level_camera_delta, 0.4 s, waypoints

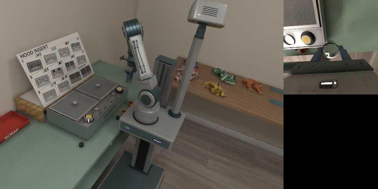R 39 821 1403, -1 100 0, 39 0 92, 57. Base. Camera 1834, 9 56 83, 99 -16 0

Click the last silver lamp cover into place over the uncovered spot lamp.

R500500500500500500490 B585500503
